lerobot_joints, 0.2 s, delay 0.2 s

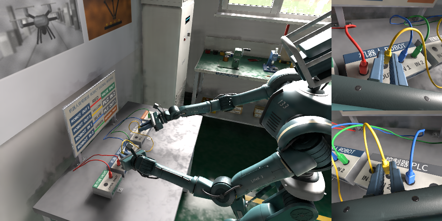R joints 53 9 -54 48 -134 19 -1, 735 -38 877, 79 44 -42, 50 -87 2, 12. L joints 44 17 -25 52 71 -32 133, 733 181 879, 79 -47 -40, -51 -86 0, 12. Torso joints 410. Base. Camera 352 831 1624, 23 -80 -55, -95 -30 5
{"right_j1.pos": 53.5, "right_j2.pos": 9.4, "right_j3.pos": -54.5, "right_j4.pos": 48.0, "right_j5.pos": -134.5, "right_j6.pos": 19.0, "right_j7.pos": -1.3, "right_grip.pos": 11, "left_j1.pos": 43.8, "left_j2.pos": 16.7, "left_j3.pos": -25.1, "left_j4.pos": 51.5, "left_j5.pos": 70.7, "left_j6.pos": -31.9, "left_j7.pos": 133.3, "left_grip.pos": 11, "t1.pos": 410.0, "forward.pos": 0.0, "left.pos": 0.0, "turn_left.pos": 0.0}

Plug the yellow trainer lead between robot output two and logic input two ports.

{"right_j1.pos": 54.0, "right_j2.pos": 8.1, "right_j3.pos": -57.2, "right_j4.pos": 43.0, "right_j5.pos": -128.5, "right_j6.pos": 15.2, "right_j7.pos": -5.8, "right_grip.pos": 0, "left_j1.pos": 44.1, "left_j2.pos": 14.8, "left_j3.pos": -23.8, "left_j4.pos": 46.5, "left_j5.pos": 74.6, "left_j6.pos": -30.9, "left_j7.pos": 126.4, "left_grip.pos": 0, "t1.pos": 409.8, "forward.pos": 0.2, "left.pos": 0.1, "turn_left.pos": 0.0}
